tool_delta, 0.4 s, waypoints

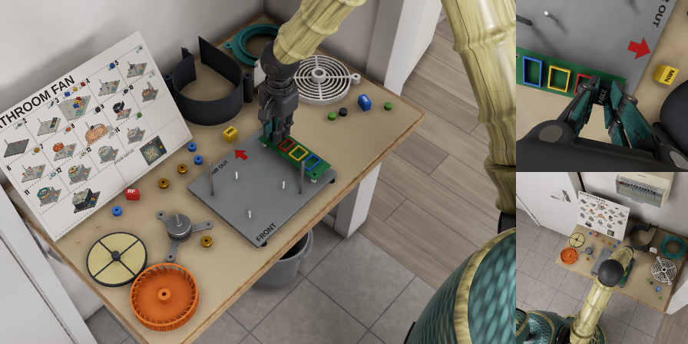R 46 1077 925, -1 100 0, -72 0 69, 19. Base. Camera 2008, 0 80 60, 100 0 0

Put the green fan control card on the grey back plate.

R500500509500500500481 B500500500
